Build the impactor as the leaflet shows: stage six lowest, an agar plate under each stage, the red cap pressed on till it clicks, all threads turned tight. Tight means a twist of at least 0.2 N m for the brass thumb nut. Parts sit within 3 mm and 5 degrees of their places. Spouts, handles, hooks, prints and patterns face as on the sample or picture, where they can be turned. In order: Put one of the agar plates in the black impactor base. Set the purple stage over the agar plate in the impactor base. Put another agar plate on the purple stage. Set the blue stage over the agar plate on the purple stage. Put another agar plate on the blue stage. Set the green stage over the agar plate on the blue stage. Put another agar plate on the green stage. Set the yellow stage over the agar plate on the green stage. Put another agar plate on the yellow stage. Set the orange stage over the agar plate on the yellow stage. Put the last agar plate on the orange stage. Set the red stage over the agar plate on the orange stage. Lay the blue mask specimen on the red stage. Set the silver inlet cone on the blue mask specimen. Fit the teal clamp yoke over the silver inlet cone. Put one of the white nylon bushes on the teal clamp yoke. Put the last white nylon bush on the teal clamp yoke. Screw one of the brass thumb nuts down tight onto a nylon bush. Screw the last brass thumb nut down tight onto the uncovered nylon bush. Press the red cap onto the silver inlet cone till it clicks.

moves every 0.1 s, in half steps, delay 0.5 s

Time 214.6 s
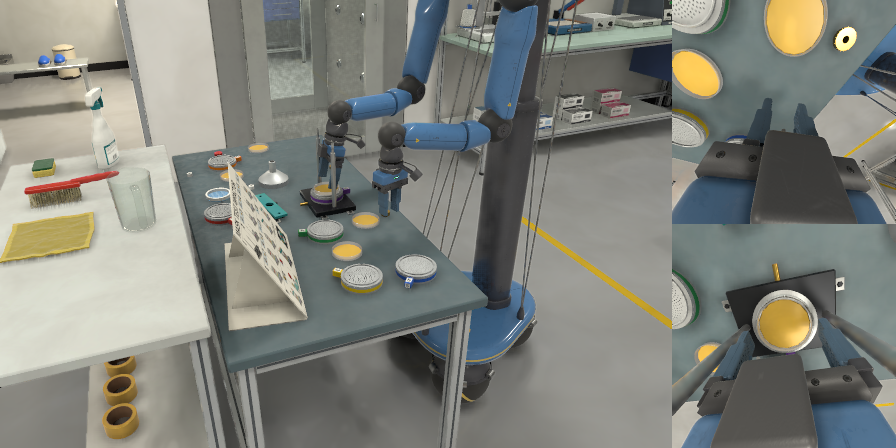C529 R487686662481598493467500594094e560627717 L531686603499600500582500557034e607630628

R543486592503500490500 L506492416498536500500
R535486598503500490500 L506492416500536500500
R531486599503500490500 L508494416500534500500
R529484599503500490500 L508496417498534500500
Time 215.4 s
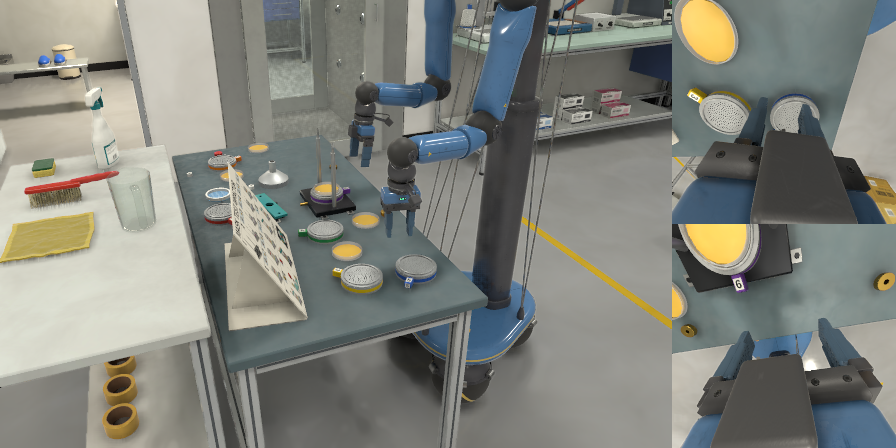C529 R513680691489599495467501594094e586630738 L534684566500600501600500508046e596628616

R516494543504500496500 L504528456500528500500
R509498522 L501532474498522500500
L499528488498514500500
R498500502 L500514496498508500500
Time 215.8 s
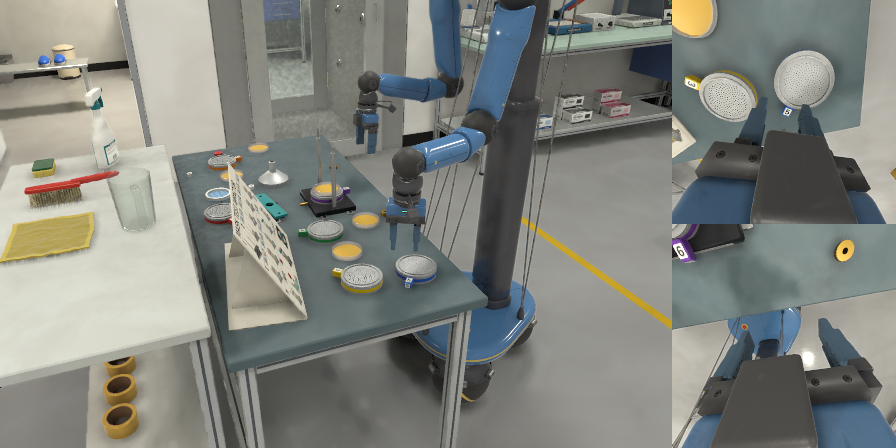C529 R520676712496600498467501594094e597629739 L536684548500600501598500482046e591624606

hold
L500500502500500500500
hold
hold
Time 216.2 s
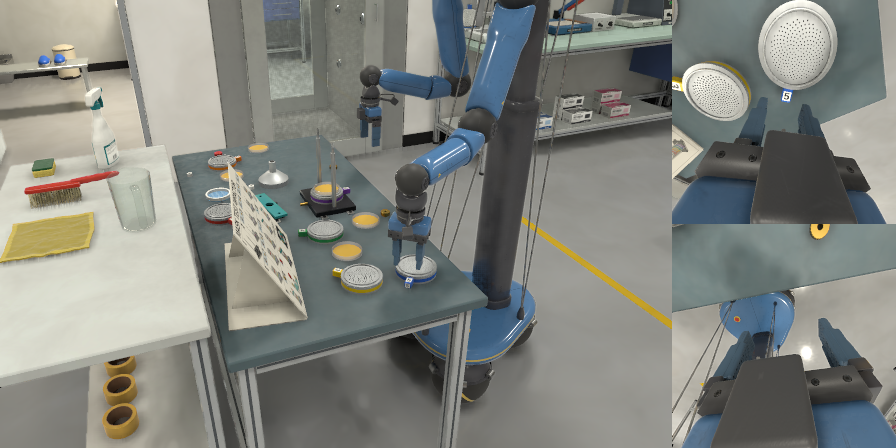C529 R524675722500600499467501594094e602628737 L537690538500600501592500461046e587621599

L504518498500496500483
L508536498500492500500
L506544498
L502542500
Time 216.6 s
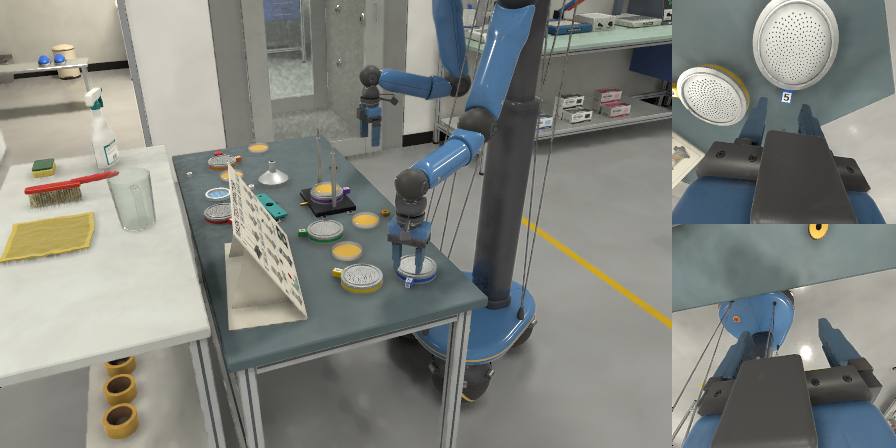C529 R524675723500600500467500594094e602628737 L537692538500600501591500458046e587620598

L500534500
L500526500
L502514500
hold
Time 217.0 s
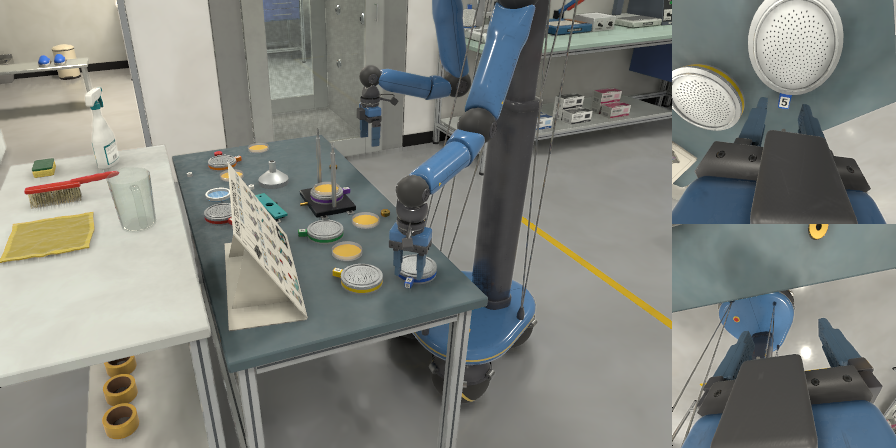C529 R524675723499600500467500594094e602628737 L538697538500600501592500461046e587620598

L500498500
L500498500500498500471
hold
hold
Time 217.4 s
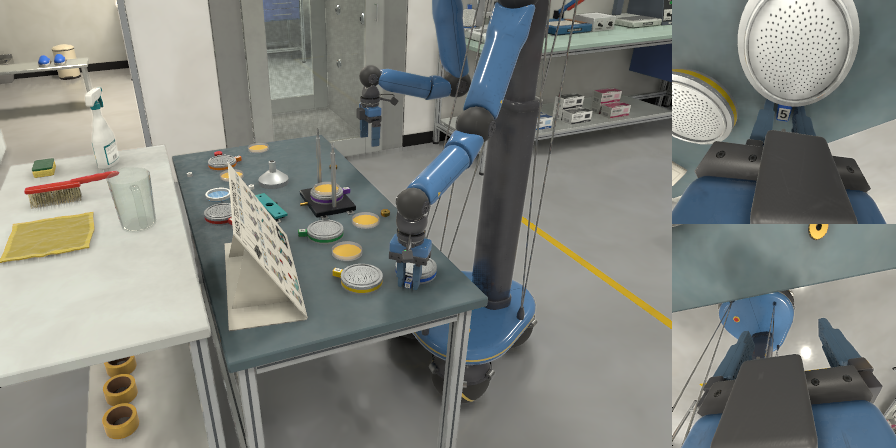C529 R524675723499600500467500594094e602628737 L538705538500600501592500461029e585619596

hold
hold
hold
hold
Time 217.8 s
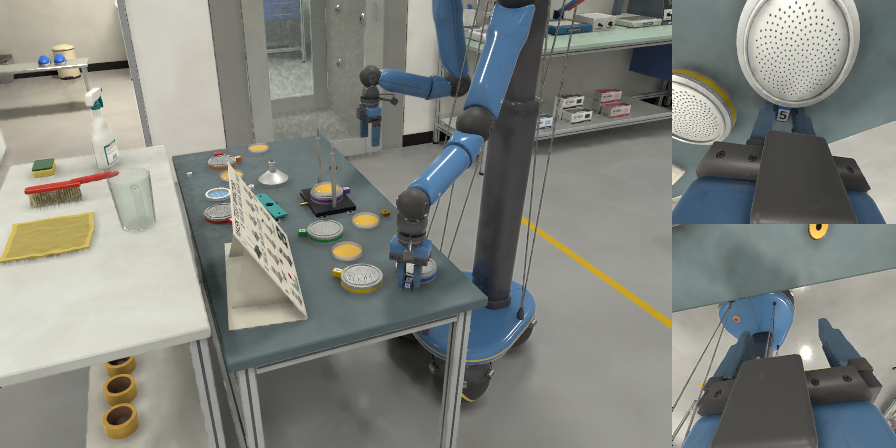C529 R524675723499600500467500594094e602628737 L538704538500600501593500462029e585619596

hold
L500476502500498500500
L498454506500494500500
L499448522500482500500
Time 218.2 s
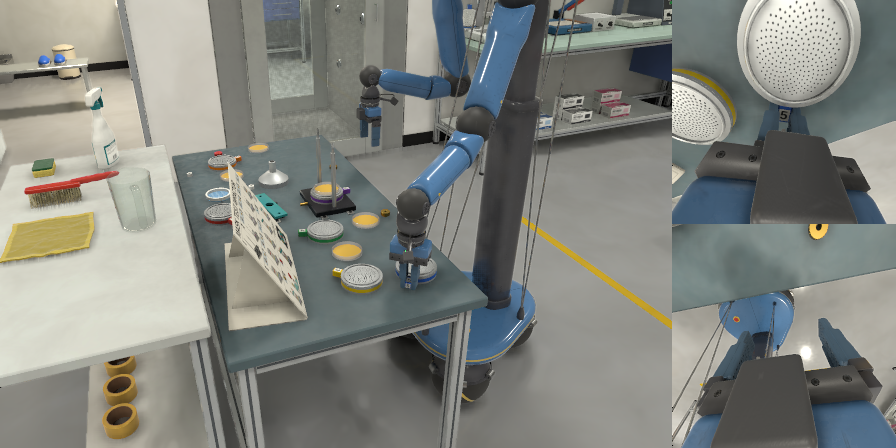C529 R524675723499600500467500594094e602628737 L538705538500600501593500462017e585619595

L500452542500470500500
L499462560500466500500
L498470572502464500500
L496476578502464500500
L496480582502464500500
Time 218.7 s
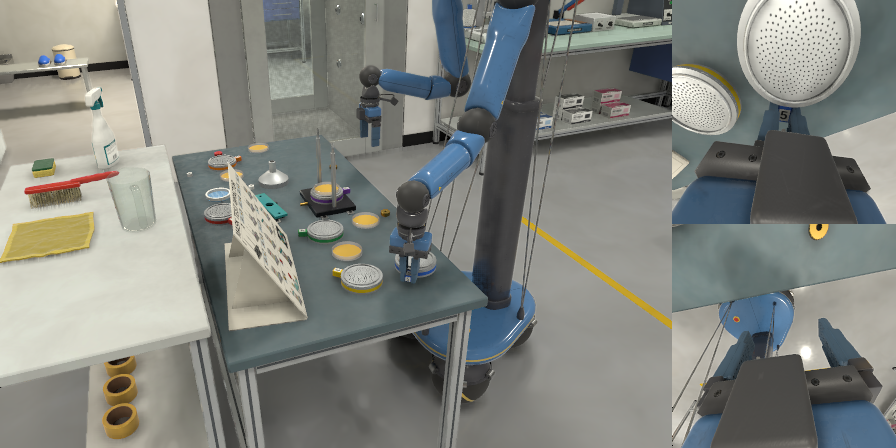C529 R524675722500600500467500594094e602628737 L537698538500600500594500466017e587620598

L498484586502464500500
L498486588502464500500
L496486588502464500500
L495486590502462500500
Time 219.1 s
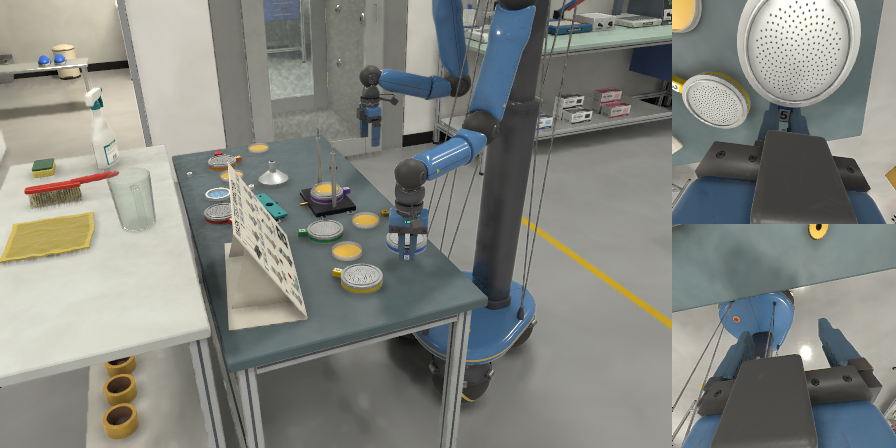C529 R524675723500600500467500594094e602628737 L537690552500600500600500492017e592625608

L495488590502462500500
L497490592502464500500
L495490592502464500500
L495492592502464500500
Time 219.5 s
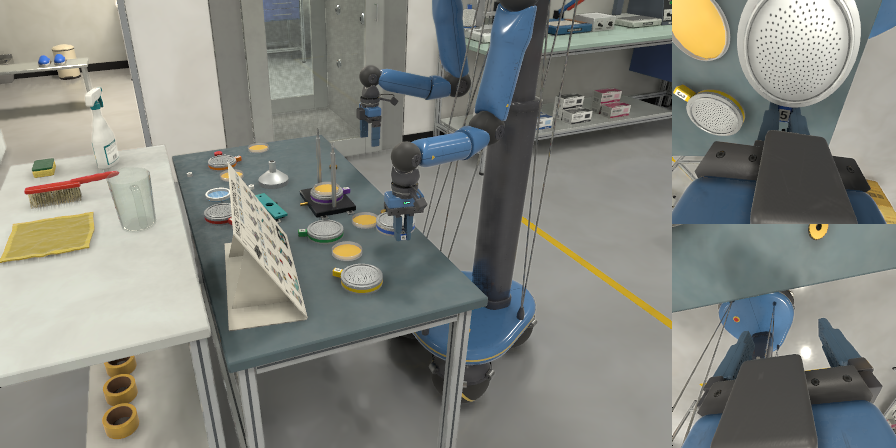C529 R524675723500600500467500594094e602628737 L536687574500600500597500523017e601629621

L495492592502464500500
L495492592502464500500
L493494590502462502500
L493494590502462502500
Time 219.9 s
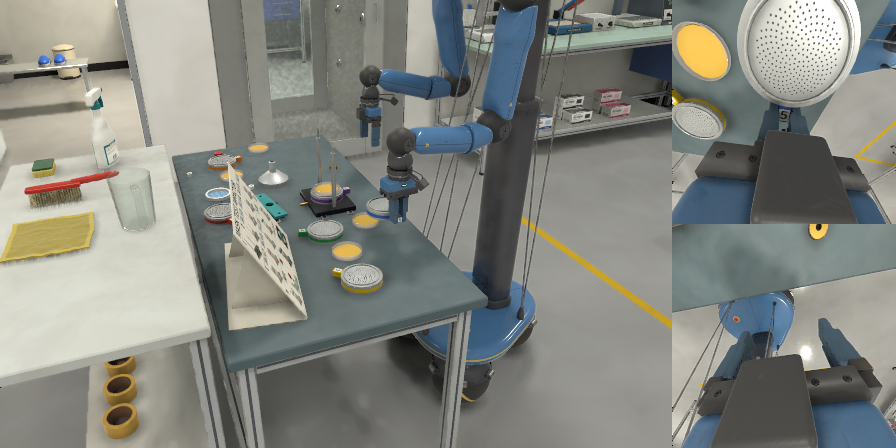C529 R524675723500600500467500594094e602628737 L535685591500600499588500547017e606630627

L493494590502464500500
L491496591502464500500
L488496589502464502500
L488496587502464502500
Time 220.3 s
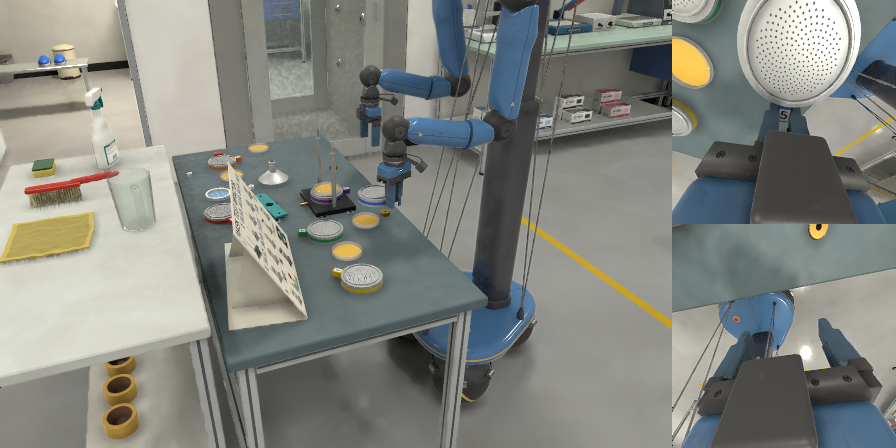C529 R524675723500600500467500594094e602628737 L534683612500600499572500569017e611631630

L488498585502462500500
L488498585502462500500
L486500581502464502500
L484500577502464502500
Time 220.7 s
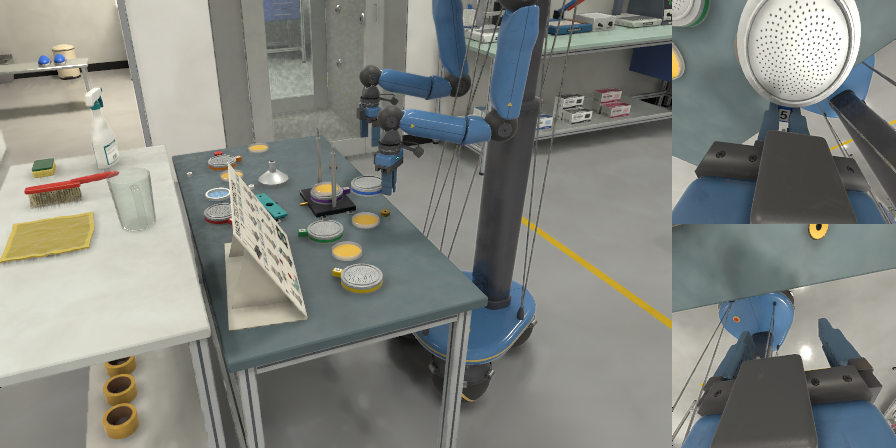C529 R524675723499600500467500594094e602628737 L533682632500600499550501587017e612631631

L484500573502462500500
L481500569500464502500
L479502561500464502500
L475504551502462502500
